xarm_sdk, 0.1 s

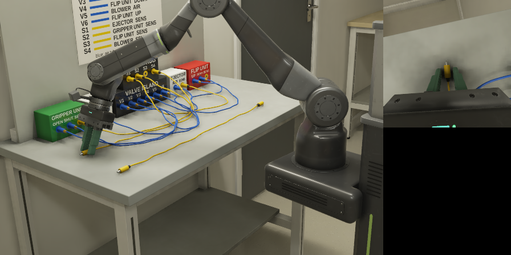R 520 495 15, -1 41 -91, 100 2 0, 26. Base. Camera -733 1213 589, 70 -63 -35, -68 -73 -4
arm.set_servo_cartesian([520.2, 494.6, 15.1, 179.9, -23.9, 91.3])
arm.set_gripper_position(197)
base.move(0.0, 0.0, 0.0)

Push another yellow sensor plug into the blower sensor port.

arm.set_servo_cartesian([520.2, 494.6, 15.3, 179.9, -24.0, 91.3])
arm.set_gripper_position(0)
base.move(-0.1, 0.0, 0.0)
